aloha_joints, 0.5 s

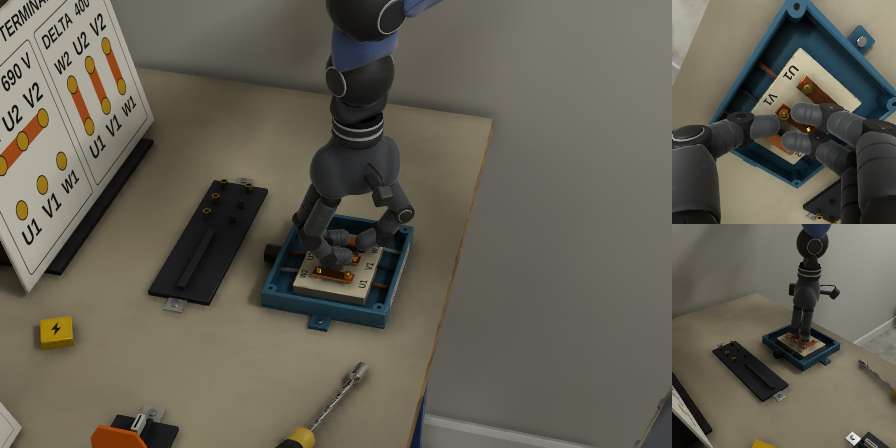R joints 111 38 -118 120 -70 4 109, 660 -192 837, 3 -3 -100, 50 87 -1, 6, tips 0 -16 159, 15 16 162, -15 9 157. Torso joints 592. Base. Camera -25 680 1718, 50 -62 -60, -77 -64 2
[1.934, 0.669, -2.064, 2.099, -1.229, 0.073, 1.897, 0.04, 0.000, -0.016, 0.159, 0.015, 0.016, 0.162, -0.015, 0.009, 0.157, 0.592, 0.000, 0.000, 0.000]

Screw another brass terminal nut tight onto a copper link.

[1.975, 0.666, -2.118, 2.107, -1.148, 0.088, 0.913, 0.05, 0.000, -0.016, 0.158, 0.015, 0.015, 0.161, -0.015, 0.014, 0.160, 0.591, 0.000, 0.000, 0.000]
